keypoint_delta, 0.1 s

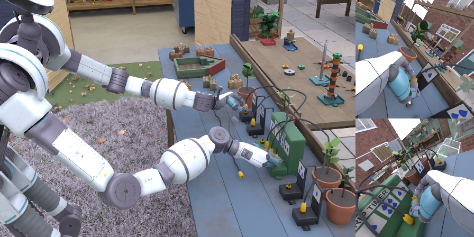R 357 887 1262, 81 45 37, 41 1 -91, 2, tips 25 41 134, 28 71 135, 9 56 79. L 307 886 1705, 88 46 -13, -15 -1 -99, 2, tips 25 -42 133, 27 -72 135, 9 -56 79. Base. Camera 954, -2 48 88, 100 4 0

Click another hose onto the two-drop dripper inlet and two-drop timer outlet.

R500505500502500496498500504t502519490i503482489m500500500 L500504500501500504499500496t501483491i503516491m500500500 B500500500
